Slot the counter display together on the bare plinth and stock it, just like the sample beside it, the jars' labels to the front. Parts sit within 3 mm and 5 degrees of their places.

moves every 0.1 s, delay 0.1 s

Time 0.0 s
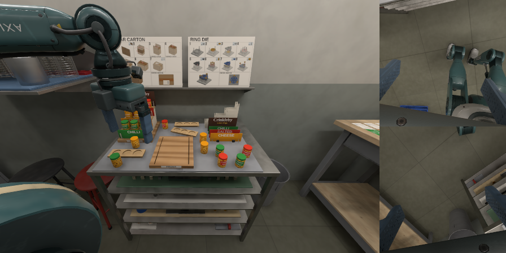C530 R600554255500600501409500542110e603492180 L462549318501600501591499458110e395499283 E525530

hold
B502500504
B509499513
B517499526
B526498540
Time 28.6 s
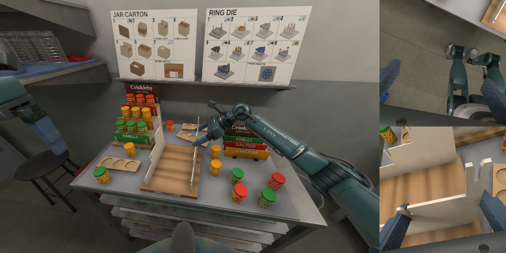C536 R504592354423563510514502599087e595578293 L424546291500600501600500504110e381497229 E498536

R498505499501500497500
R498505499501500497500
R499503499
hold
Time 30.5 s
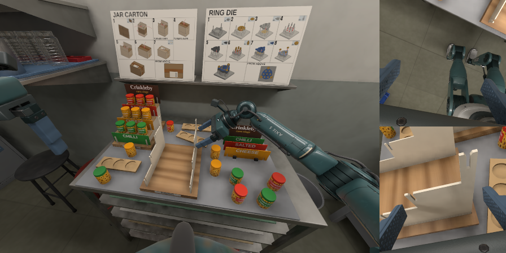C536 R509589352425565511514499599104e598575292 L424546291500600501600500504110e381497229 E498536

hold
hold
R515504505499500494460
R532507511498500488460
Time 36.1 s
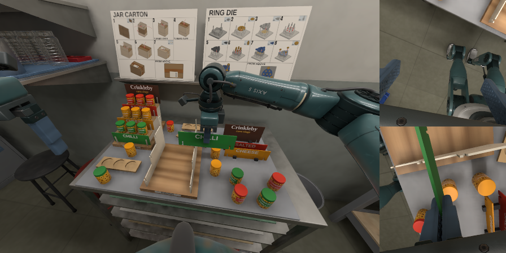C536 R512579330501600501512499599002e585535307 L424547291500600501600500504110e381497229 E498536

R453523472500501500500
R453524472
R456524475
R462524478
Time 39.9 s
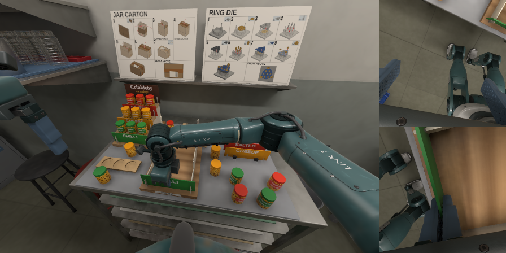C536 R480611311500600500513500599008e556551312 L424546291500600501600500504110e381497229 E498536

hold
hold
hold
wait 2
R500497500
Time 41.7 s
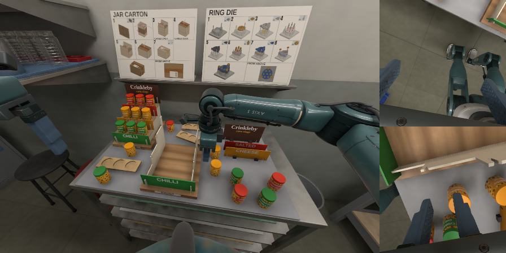C536 R518594329500600501513499599028e587542306 L424546291501600501600499504110e381497229 E498536

R554508525
R554508525
R554508525500500500500
R553508525
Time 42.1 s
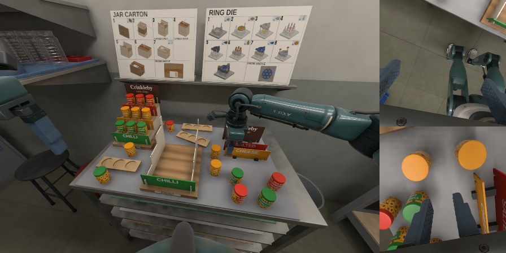C536 R542597340500600501513499599028e602544298 L424546291501600501600499504110e381497229 E498536

R549508523e516499487
R544507520
R534504515
R523503510
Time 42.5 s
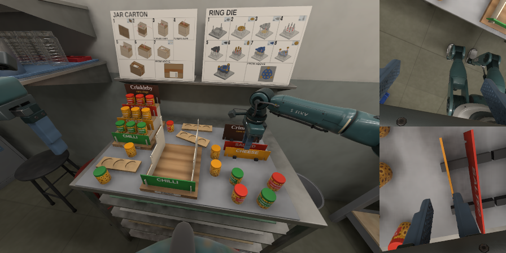C536 R562600350500600500513499599028e610545292 L424546291500600501600500504110e381497229 E498536

R511502505
hold
hold
R499502500
R499511500
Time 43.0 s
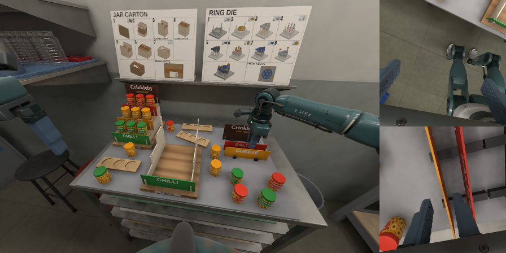C536 R567601352501600501513499599028e611545290 L424547291500600501600500504110e381497229 E498536

R500522500
R500528501
R500528500
R500523500
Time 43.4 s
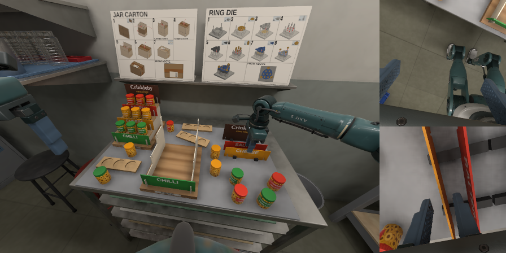C536 R566609352501600501513499599028e611548291 L424546291500600501600500504110e381497229 E498536

R500517500
R500509500
hold
hold
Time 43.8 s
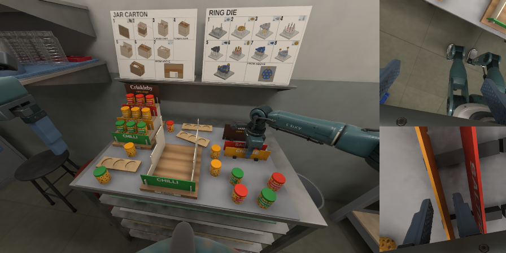C536 R567617352501600501513499599028e610552291 L424546291500600501600500504110e381497229 E498536

R500499500500500500472
hold
hold
hold
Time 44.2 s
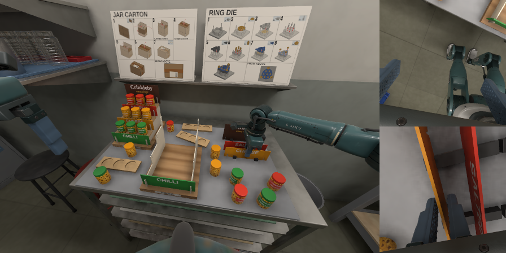C536 R566617352501600501513499599011e610552291 L424546291500600501600500504110e381497229 E498536

hold
hold
R500498500
R500490500
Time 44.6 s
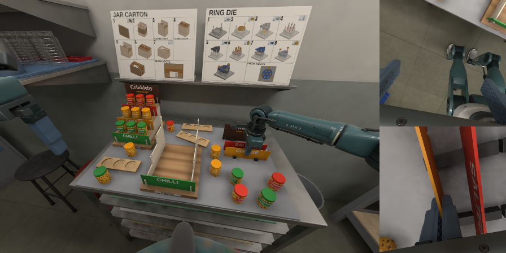C536 R567617352501600501513499599002e610551291 L424546291500600501600500504110e381497229 E498536

R499478499
R497466496
R493457492
R481454489
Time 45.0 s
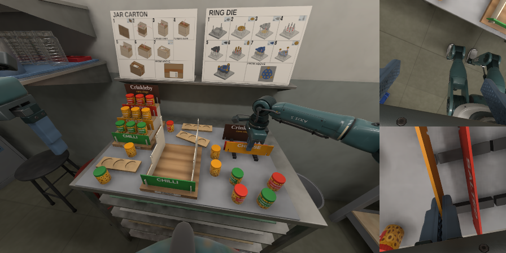C536 R566605351501600501513499599002e611548290 L424546291500600501600500504110e381497229 E498536

R469456487
R459459485e486482512
R454462485e481481515
R450465486500500501500e475483518
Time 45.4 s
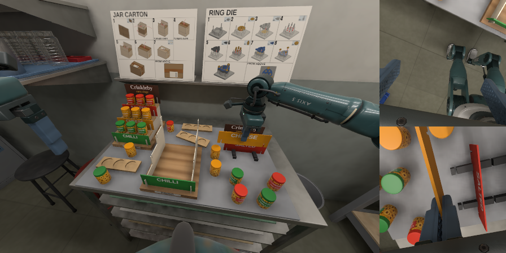C536 R551586345501600501513499599002e608541293 L424547291500600501600500504110e381497229 E498536

R446470486500500502500e472485518
R443482486e467487519
R441493487499500500500e462493520
R440503488e457499520
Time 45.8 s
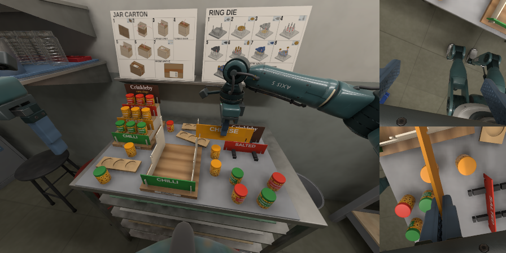C536 R527575338500600501513499599002e595534301 L424546291500600501600500504110e381497229 E498536

R440511488500500499500e453501518
R441515489e451503515
R442516489e452503511
R447517490e456504507
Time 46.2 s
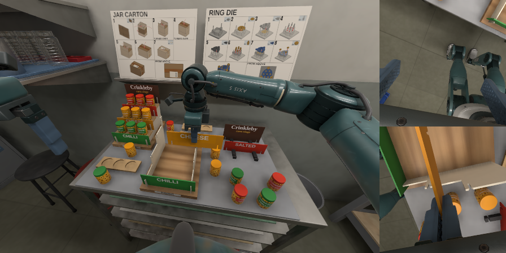C536 R500580333501600501513499599002e574533309 L424546291500600501600500504110e381497229 E498536

R455517491e459508505
R469517494
R483516497
R494510499
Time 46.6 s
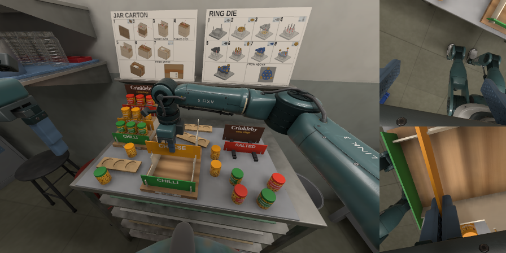C536 R483588329501600501513499599002e557537312 L424547291500600501600500504110e381497229 E498536

R499503500
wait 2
R500501500
R501502500
R501503500
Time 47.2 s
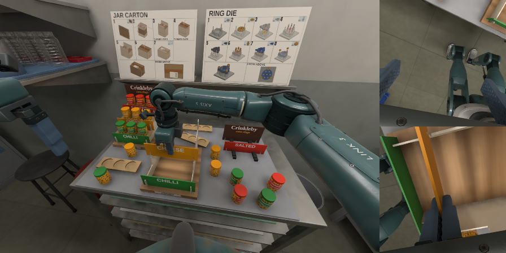C536 R482590329500600501513499599002e556538312 L424547291500600501600500504110e381497229 E498536

R500505500
R500506500
R500505500
R500505500
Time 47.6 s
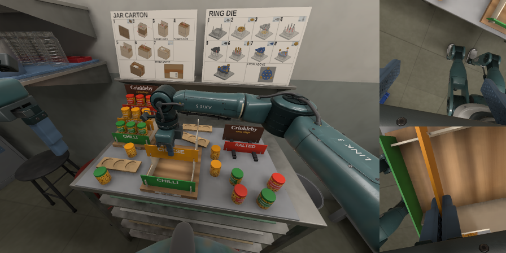C536 R482592329500600501513499599002e556540312 L424547291500600501600500504110e381497229 E498536

R500505500
R500506500
R500506500
R500505500
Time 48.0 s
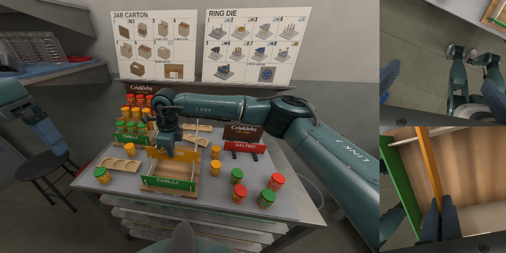C536 R482594329500600501513499599002e556541312 L424547291500600501600500504110e381497229 E498536

R500505500
R500506500
R500506500
R500505500
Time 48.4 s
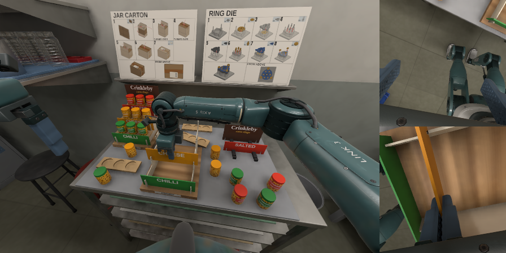C536 R482597329500600501513499599002e556542312 L424547291500600501600500504110e381497229 E498536

R500505500
R500506500
R500506500
R500506500
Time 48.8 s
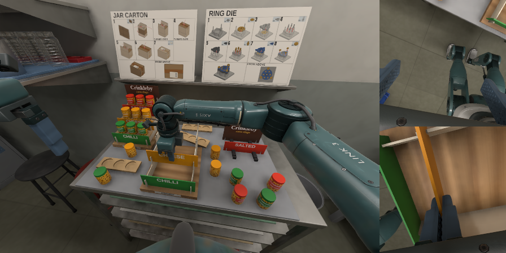C536 R482599329500600501513499599002e556543312 L424547291500600501600500504110e381497229 E498536

R500504500
hold
hold
R500501500500500500526
hold
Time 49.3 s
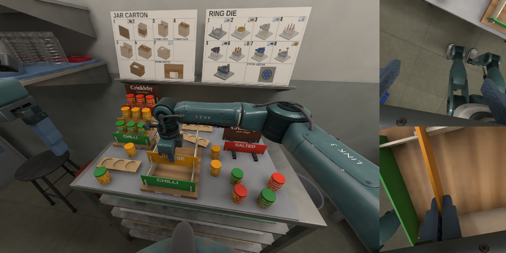C536 R482601329500600501513499599002e556544312 L424547291500600501600500504110e381497229 E498536

hold
hold
hold
hold
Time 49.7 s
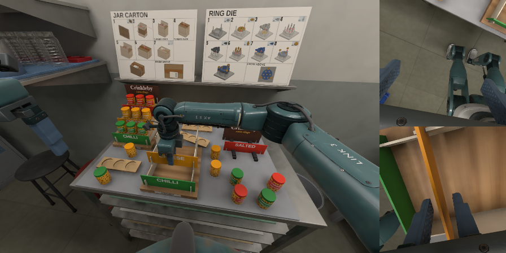C536 R482601329500600501513499599028e556544312 L424547291500600501600500504110e381497229 E498536

hold
hold
R500496500
R500484500
R501474500
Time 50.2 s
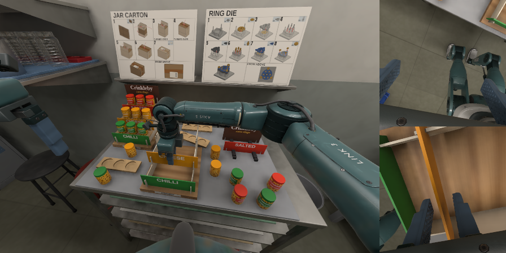C536 R482599329500600501513499599028e556544312 L424547291500600501600500504110e381497229 E498536

R504475500
R510480500
R526486501
R541491503
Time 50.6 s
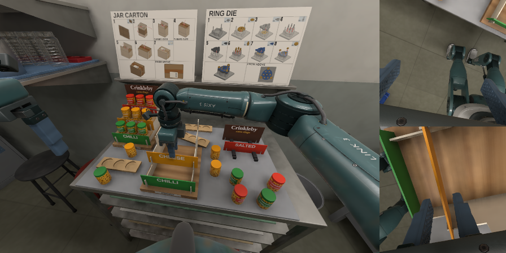C536 R486589329500600501513499599028e559539312 L424547291500600501600499504110e381497229 E498536

R552496505499501500500
R557499508
R557504514
R555508520
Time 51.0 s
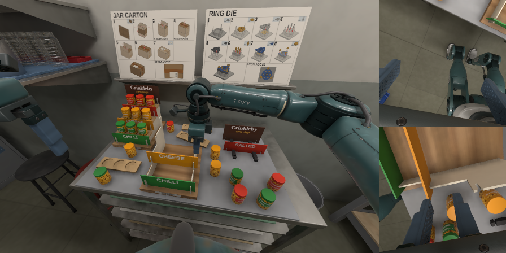C536 R509588332500600501514499599028e578538309 L424547291501600501600499504110e381497229 E498536

R553511524
R552512526
R552512527501500500500
R552512527
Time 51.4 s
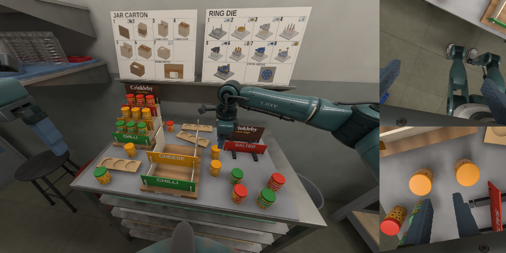C536 R533592343500600500514500599028e595541302 L424547291501600501600499504110e381497229 E498536

R552513528
R550513527
R547512525
R541510522
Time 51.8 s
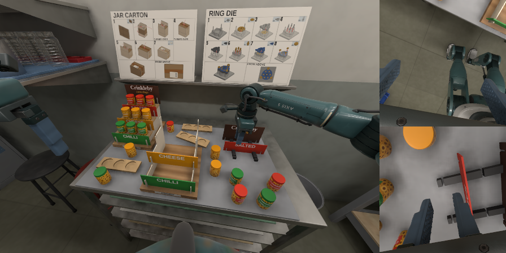C536 R555598355500600501514499599028e603544297 L424547291500600501600499504110e381497229 E498536

R532508517
R521505511
R510502506
hold
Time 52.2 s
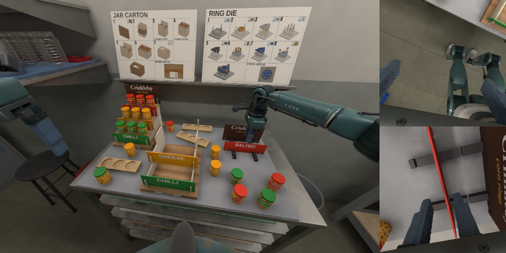C536 R568601362500600501514499599028e605546296 L424547291500600501600500504110e381497229 E498536

hold
hold
R500500500
R500503500
R500513500
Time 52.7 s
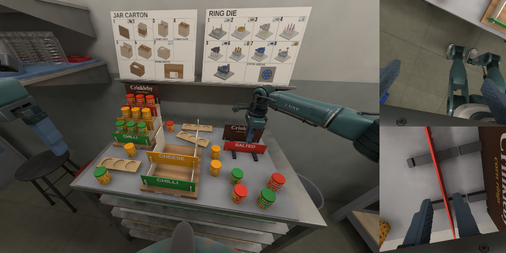C536 R568601363501600501514499599028e605546296 L424547291500600501600500504110e381497229 E498536

R500523500
R500528500500499500500
R500528500e498509501
R500523500e499506500
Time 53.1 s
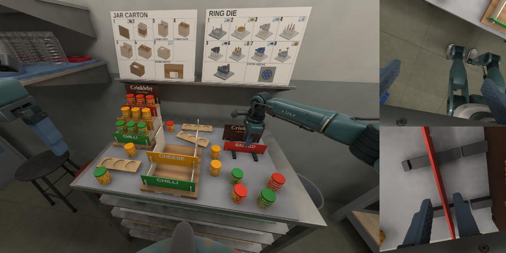C536 R568610363501600501513499599028e604549296 L424547291500600501600500504110e381497229 E498536

R500516500
R500508500
hold
hold
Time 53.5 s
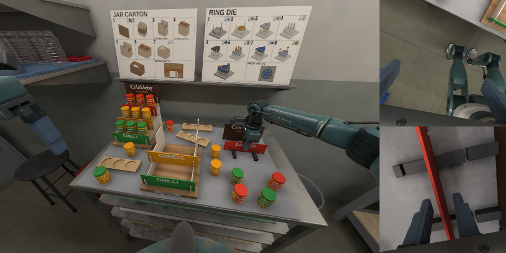C536 R568617362500600501513499599028e604551296 L424546291500600501600500504110e381497229 E498536

R500500500500500500472
hold
hold
hold
